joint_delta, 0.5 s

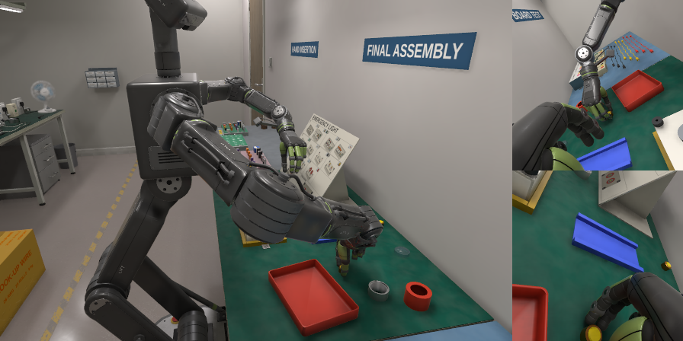R joints 63 64 -92 92 112 -39 -61, 439 -274 16, 0 0 -100, 36 93 0, 21, tips 15 27 124, 24 63 125, 7 65 125, -9 40 65, -21 39 59. L joints 86 53 -104 114 127 -30 -49, 382 55 176, -7 -34 -94, -14 93 -33, 61, tips 15 -9 125, 23 -85 126, 6 -84 125, -10 -40 66, -22 -39 60. Torso joints 459. Base. Camera 93 -901 564, 17 92 -37, 98 -18 -1

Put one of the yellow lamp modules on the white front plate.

R506504500509495496510481t500505500i499495500m500495500r500500500l501500500 L500500500500500500500501t500500500i500500499r500500500l500500500 B500500500
